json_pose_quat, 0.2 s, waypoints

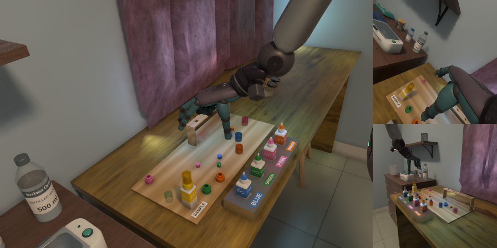R 497 164 236, 20 12 -97, 90 38 23, 96, tips 15 -12 123, 24 106 124, 6 106 125, -10 41 66, -21 39 60. Base. Camera 157 647 635, 54 -65 -54, -81 -59 -9
{"arm": {"position": [0.497, 0.164, 0.236], "rotation": [0.050, 0.547, 0.829, 0.104], "gripper": 0.096, "thumb": [0.015, -0.012, 0.123], "index": [0.024, 0.106, 0.124], "middle": [0.006, 0.106, 0.125], "ring": [-0.010, 0.041, 0.066], "little": [-0.021, 0.039, 0.060]}, "base": [0.000, 0.000, 0.000]}

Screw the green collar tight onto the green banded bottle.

{"arm": {"position": [0.530, 0.164, 0.240], "rotation": [0.069, 0.626, 0.769, 0.109], "thumb": [0.015, -0.013, 0.123], "middle": [0.006, 0.107, 0.125], "little": [-0.022, 0.039, 0.059]}}
